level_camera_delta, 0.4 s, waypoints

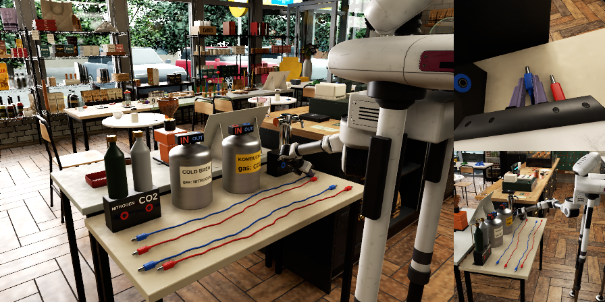R 399 599 1568, 60 64 47, 61 0 -79, 16. Base. Camera 614, 0 29 96, 100 1 0

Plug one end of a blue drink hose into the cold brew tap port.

R482450479486450508484
